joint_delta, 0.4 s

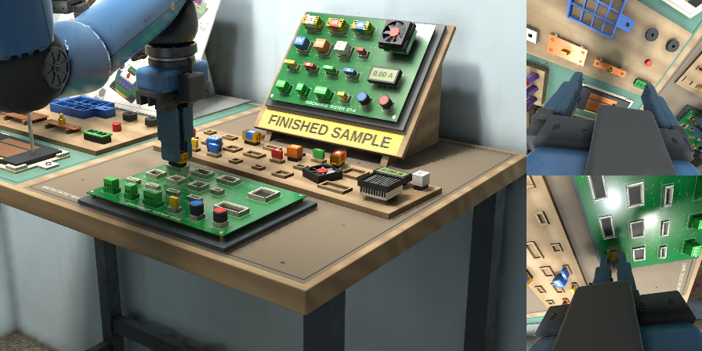R joints -12 2 101 0 -103 107, 443 -139 865, 0 0 -100, -100 9 0, 13. L joints -5 16 101 0 -111 13, 532 174 957, 9 -1 -100, 14 -99 2, 94. Torso joints 747. Base. Camera -413 -874 1217, 78 53 -33, 56 -83 -2

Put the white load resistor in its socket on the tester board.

R500500483500516500487 L500501497500501500500 B500500500
